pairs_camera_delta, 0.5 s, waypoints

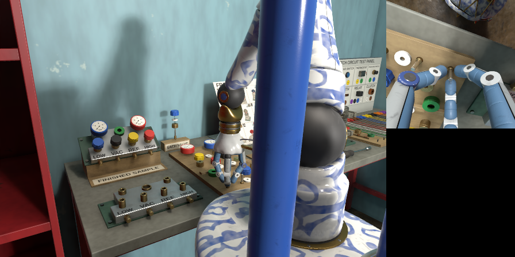R 103 151 820, 1 96 28, -95 9 -31, 14, tips 0 -15 147, 13 7 147, -13 8 147. Base. Camera 407, -1 -96 -29

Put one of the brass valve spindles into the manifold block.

position x=+0 y=+0 z=+0 grip=-14 thumb thumb_x=+0 thumb_y=+11 thumb_z=+0 index index_x=-9 index_y=-5 index_z=+0 middle middle_x=+8 middle_y=-5 middle_z=+0 | base forward=+0 left=+0 turn_left=+0.0
